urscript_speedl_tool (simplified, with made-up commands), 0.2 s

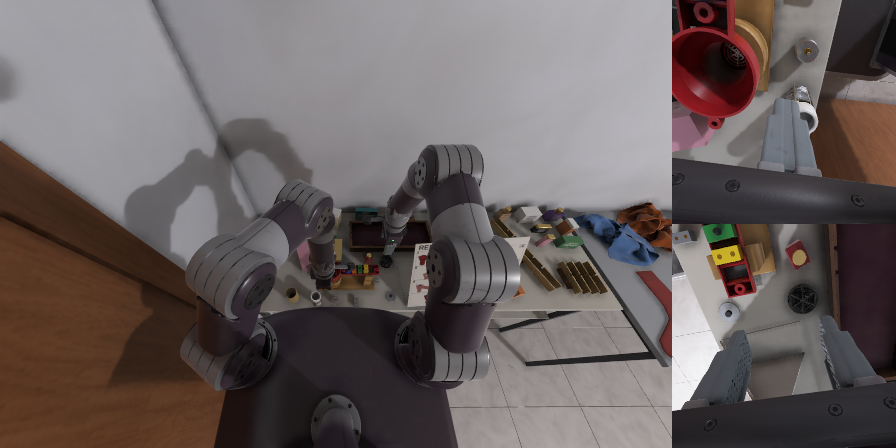R 186 741 410, 0 100 0, 0 0 100, 61. L -39 828 289, 0 100 0, -6 0 -100, 0. Base. Head 0 56. Camera 1733, 0 83 56, 100 0 0

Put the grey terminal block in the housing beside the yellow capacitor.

right: speedl(in_tool([0.178, -0.190, 0.113, -0.01, 0.00, 0.04]), a=5)
right: rq_move(88)
left: speedl(in_tool([-0.258, 0.044, 0.055, 0.00, 0.03, 0.07]), a=5)
left: rq_move(254)
set_base([0.000, 0.000, 0.00])
set_head([0.00, 0.00])
